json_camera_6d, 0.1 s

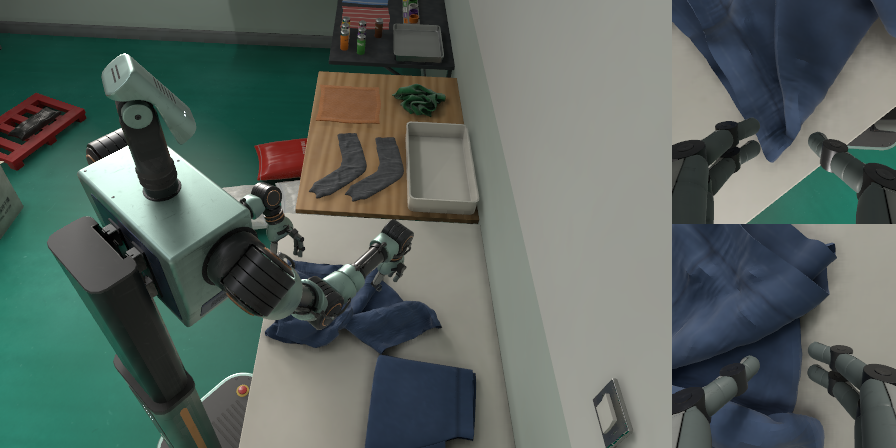R 154 176 1565, -4 61 79, 74 -51 44, 44, tips 0 -31 145, 12 30 147, -12 29 147. L -146 106 1623, 25 81 53, -69 53 -49, 44, tips 0 31 145, 12 -30 147, -12 -30 147. Base. Camera 1336, 1 -67 -74
{"right": {"position": [0.154, 0.176, 1.565], "rotation": [-0.670, -0.604, 0.432, 0.741, -0.511, 0.436], "gripper": 0.044, "thumb": [0.000, -0.031, 0.145], "index": [0.012, 0.030, 0.147], "middle": [-0.012, 0.029, 0.147]}, "left": {"position": [-0.146, 0.106, 1.623], "rotation": [0.680, 0.244, -0.691, -0.689, 0.533, -0.490], "gripper": 0.044, "thumb": [0.000, 0.031, 0.145], "index": [0.012, -0.030, 0.147], "middle": [-0.012, -0.030, 0.147]}, "base": [0.000, 0.000, 0.000]}

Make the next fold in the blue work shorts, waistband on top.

{"right": {"position": [0.156, 0.193, 1.577], "rotation": [-0.671, -0.600, 0.436, 0.741, -0.514, 0.432], "gripper": 0.044, "thumb": [0.000, -0.031, 0.145], "index": [0.012, 0.030, 0.147], "middle": [-0.012, 0.030, 0.147]}, "left": {"position": [-0.145, 0.120, 1.637], "rotation": [0.680, 0.245, -0.691, -0.689, 0.534, -0.489], "gripper": 0.044, "thumb": [0.000, 0.031, 0.145], "index": [0.012, -0.030, 0.147], "middle": [-0.012, -0.030, 0.147]}, "base": [0.000, 0.000, 0.000]}
